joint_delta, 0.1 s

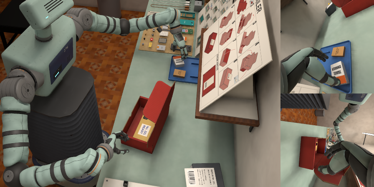R joints 32 58 -7 105 135 -80 -82, 503 -216 936, 59 44 -68, -47 87 15, 33, tips 12 17 105, 17 63 106, 3 63 106. L joints 30 50 15 89 101 -107 1, 531 424 875, 0 -1 -100, -81 58 0, 66, tips 13 0 105, 17 -79 106, 3 -79 105. Torso joints 194. Base. Camera 771 -734 1935, -24 60 -76, 93 36 -1

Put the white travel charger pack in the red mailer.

R500500500500500500500501t500500500i500500500m500500500 L480491502540427536578495t500494500i500501500m500502500 B500500500
